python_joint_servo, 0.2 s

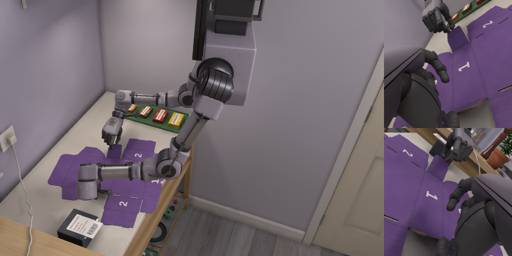R joints 10 -5 78 46 -76 -81, 463 -70 60, 7 25 -96, 25 93 26, 27, tips 16 18 107, 24 76 110, 5 43 74, -11 40 66, -27 37 60. L joints 18 10 66 62 -83 -92, 479 194 59, 4 -26 -97, -14 96 -26, 28, tips 15 -17 108, 24 -76 109, 5 -44 74, -11 -40 66, -27 -38 59. Torso joints 679. Base. Camera 112 1337 1380, -1 -77 -64, -100 -5 7
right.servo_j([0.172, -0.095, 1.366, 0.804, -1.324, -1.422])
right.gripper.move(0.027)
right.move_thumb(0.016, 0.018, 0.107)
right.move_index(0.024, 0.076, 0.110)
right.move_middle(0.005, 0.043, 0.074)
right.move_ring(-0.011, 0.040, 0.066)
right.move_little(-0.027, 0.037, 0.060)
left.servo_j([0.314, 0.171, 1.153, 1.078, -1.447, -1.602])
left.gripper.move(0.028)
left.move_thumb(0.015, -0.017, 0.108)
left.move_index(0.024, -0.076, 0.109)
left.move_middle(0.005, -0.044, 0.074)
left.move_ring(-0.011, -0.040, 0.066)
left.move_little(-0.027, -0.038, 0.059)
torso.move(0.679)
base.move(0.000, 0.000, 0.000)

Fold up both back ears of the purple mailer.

right.servo_j([0.176, -0.052, 1.323, 0.868, -1.304, -1.456])
right.gripper.move(0.023)
right.move_thumb(0.017, 0.022, 0.107)
right.move_index(0.023, 0.076, 0.110)
right.move_middle(0.005, 0.043, 0.075)
right.move_ring(-0.011, 0.040, 0.067)
left.servo_j([0.341, 0.199, 1.063, 1.124, -1.435, -1.663])
left.gripper.move(0.024)
left.move_thumb(0.017, -0.021, 0.107)
left.move_middle(0.005, -0.044, 0.075)
torso.move(0.678)
